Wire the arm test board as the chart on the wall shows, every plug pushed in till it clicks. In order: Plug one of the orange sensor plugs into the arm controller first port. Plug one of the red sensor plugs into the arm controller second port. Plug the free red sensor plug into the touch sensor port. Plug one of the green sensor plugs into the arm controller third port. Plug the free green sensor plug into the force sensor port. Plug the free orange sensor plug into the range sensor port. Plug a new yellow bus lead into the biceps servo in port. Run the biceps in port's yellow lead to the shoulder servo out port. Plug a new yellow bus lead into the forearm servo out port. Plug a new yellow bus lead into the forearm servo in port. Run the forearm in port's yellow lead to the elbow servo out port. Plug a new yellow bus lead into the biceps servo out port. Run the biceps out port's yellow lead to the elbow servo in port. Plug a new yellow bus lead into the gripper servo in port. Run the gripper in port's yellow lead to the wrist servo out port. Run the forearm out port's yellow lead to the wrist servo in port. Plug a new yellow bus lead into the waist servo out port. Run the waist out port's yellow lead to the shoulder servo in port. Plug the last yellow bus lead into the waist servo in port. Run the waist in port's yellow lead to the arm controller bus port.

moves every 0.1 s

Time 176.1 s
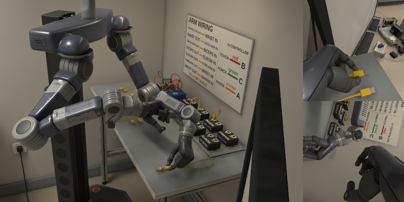C526 R521647505581553475529500596023t516520606i516574607m507543574r490540566l478539560e404645483 L527697515445580478463500593003t515467624i518441626m506456567r490460560l479460554e502664614

L512461514504500489500i501518493m500500497r500499497l500499498e512495508
L518459520507500484500
L524461525508500480500t503482494m500500497r500499498l500499498
L527466529509500477500
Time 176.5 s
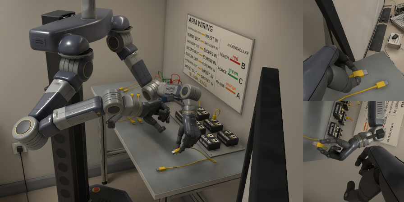C526 R521647505581553475529500596023t516520606i516574607m507543574r490540566l478539560e404645483 L537681524468594486462501593003t515467624i516441626m506456564r490459557l478459552e507662618

L530472532510500476500m500499498r500499499l500499498
L532478533511500475500
L534484534511500475500
L535488535511500475500r499499499
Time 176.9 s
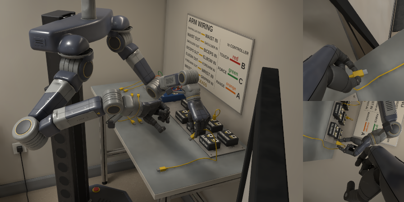C526 R521647505581553476529499596023t516520606i516574607m507543574r490540566l478539560e404645483 L553672539506600501462501592004t516467624i516441626m506455563r490458557l478458551e512659623

L536493535511500475500
L536497535510500476500
L537501535510500476500
L538505535510499477500
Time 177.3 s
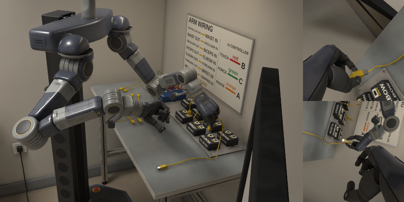C526 R521647505581553476529500596023t516520606i516574607m507543574r490540566l478539560e404645483 L572671554542589516462501593004t516467624i516441626m506455563r490458556l478458551e512661631

L539510534509499478500e493508522
L539514533509500479500
L537517530508500481500
L534519526506500484500
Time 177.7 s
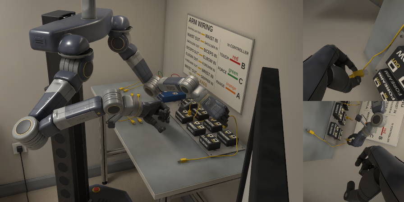C526 R521647505581553475529500596023t516520606i516574607m507543574r490540566l478539560e404645483 L590677568566570526462501592004t516467624i516441626m506455563r490458556l478458551e508665640

L529519522505500488500
L525519518503499492500
L520517513
L515514509500500499500
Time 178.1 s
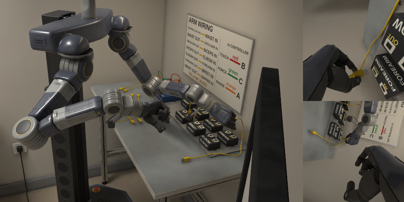C526 R521647505581553475529500596023t516520606i516574607m507543574r490540566l478539560e404645483 L601685575572563529461502592004t516467624i516441626m506455563r490458556l478458551e506666642

L508507505
hold
hold
hold
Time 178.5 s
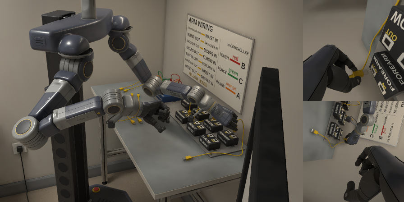C526 R521647505581553475529500596023t516520606i516574607m507543574r490540566l478539560e404645483 L603686575572563529461502592004t516467624i516441626m506455563r490458556l478458551e507666643

L499500501
hold
L499504501501500500500
L499508501502500500500
